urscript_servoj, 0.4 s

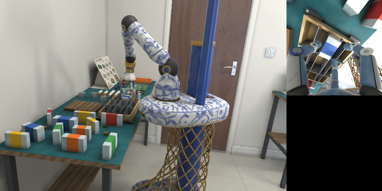R joints 46 44 -47 115 51 44 90, 117 -417 905, 3 -1 -100, -82 58 -3, 62, tips 0 -46 147, 30 20 146, -29 20 145. Torso joints 591. Base. Camera 732 1012 1342, -44 -85 -28, -89 45 5
servoj([0.7971, 0.7691, -0.8273, 2.0045, 0.8908, 0.7595, 1.5773])
rq_move(143)
set_thumb([0.000, -0.046, 0.147])
set_index([0.030, 0.020, 0.146])
set_middle([-0.029, 0.020, 0.145])
set_torso([0.591])
set_base([0.000, 0.000, 0.0000])

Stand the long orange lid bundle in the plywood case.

servoj([1.0097, 0.9237, -0.8453, 1.6518, 0.8411, 0.9510, 1.6260])
rq_move(81)
set_thumb([0.000, -0.056, 0.146])
set_index([0.048, 0.028, 0.147])
set_middle([-0.048, 0.028, 0.146])
set_base([0.000, 0.000, -0.0001])
